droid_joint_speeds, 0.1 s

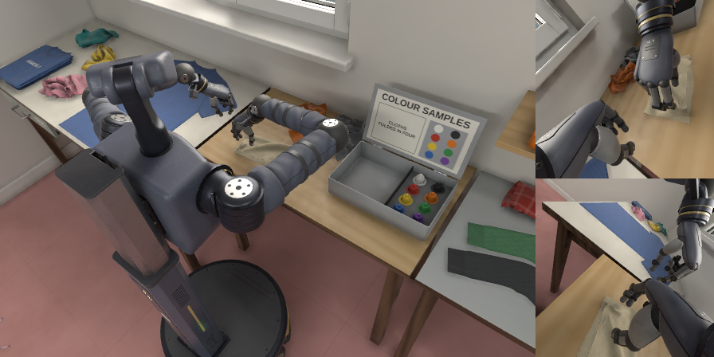R joints 84 10 -99 91 90 -43 -9, 453 142 57, 0 1 -100, 4 100 1, 47, tips 15 16 124, 24 78 125, 6 78 125, -10 40 66, -21 39 59. L joints 58 72 -61 114 82 -54 -1, 499 272 102, 1 -1 -100, -76 65 -2, 9, tips 15 -30 124, 15 -64 125, 6 -44 74, -10 -40 66, -21 -39 59. Torso joints 601. Base. Camera -259 -649 1006, 47 47 -75, 61 -79 -11

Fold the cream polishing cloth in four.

[-0.05, 0.19, 0.07, 0.00, 0.12, -0.06, -0.27, 0.44, -0.001, -0.023, 0.000, 0.000, 0.023, 0.000, 0.000, 0.022, 0.000, 0.000, 0.000, 0.000, 0.000, 0.000, 0.000, 0.00, 0.00, 0.00, 0.00, 0.00, 0.00, 0.00, 0.91, 0.000, 0.000, 0.000, 0.000, 0.000, 0.000, 0.000, 0.000, 0.000, 0.000, 0.000, 0.000, 0.000, 0.000, 0.000, 0.000, 0.000, 0.000, 0.00]
